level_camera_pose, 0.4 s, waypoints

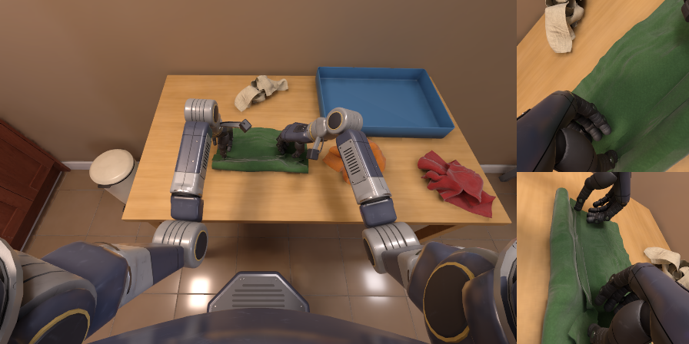R 102 634 442, -3 100 2, -85 -3 53, 24, tips 15 27 124, 21 66 125, 4 67 125, -13 67 122, -28 69 110. L -110 636 447, -4 96 -27, -17 -27 -95, 20, tips 15 -29 124, 21 -65 125, 4 -65 125, -13 -65 122, -28 -67 109. Base. Head 0 60. Camera 1521, 0 87 50, 100 0 0
R526658360497600502415497553024t500500500i500500500m500500500r500500500l500500500 L472659362496596473483473405020t500500500i500500500m500500500r500500500l500500500 B500500500 E500500

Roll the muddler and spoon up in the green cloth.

R526652360497600502415496552031t500497500i500503500m500504500r500504500l500504500 L472653363495596473483472405025t500502500i500498500m500498500r500498500l500498500
